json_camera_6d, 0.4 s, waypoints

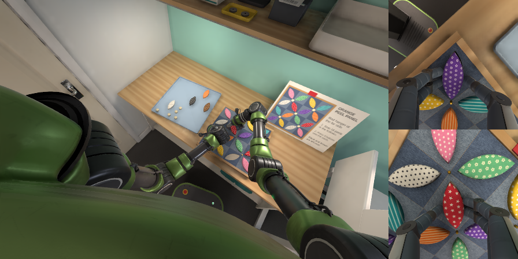R 268 -10 961, -2 37 93, 99 -13 7, 36, tips 0 -27 146, 12 26 147, -12 26 147. L 95 72 919, -10 48 87, -16 -87 46, 36, tips 0 27 145, 12 -27 147, -12 -26 146. Base. Camera 882, 0 -46 -89
{"right": {"position": [0.268, -0.010, 0.961], "rotation": [-0.147, -0.921, 0.361, 0.989, -0.131, 0.069], "gripper": 0.036, "thumb": [0.000, -0.027, 0.146], "index": [0.012, 0.026, 0.147], "middle": [-0.012, 0.026, 0.147]}, "left": {"position": [0.095, 0.072, 0.919], "rotation": [-0.982, 0.092, -0.163, -0.158, -0.875, 0.458], "gripper": 0.036, "thumb": [0.000, 0.027, 0.145], "index": [0.012, -0.027, 0.147], "middle": [-0.012, -0.026, 0.146]}, "base": [0.000, 0.000, 0.000]}

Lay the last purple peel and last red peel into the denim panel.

{"right": {"position": [0.277, -0.027, 0.942], "rotation": [-0.051, -0.906, 0.420, 0.999, -0.042, 0.031], "gripper": 0.045, "thumb": [0.000, -0.031, 0.146], "index": [0.012, 0.030, 0.147], "middle": [-0.012, 0.032, 0.147]}, "left": {"position": [0.091, 0.050, 0.900], "rotation": [-0.971, 0.185, -0.154, -0.235, -0.865, 0.443], "gripper": 0.043, "thumb": [0.000, 0.030, 0.145], "index": [0.012, -0.031, 0.147], "middle": [-0.012, -0.030, 0.146]}, "base": [0.000, 0.000, 0.000]}
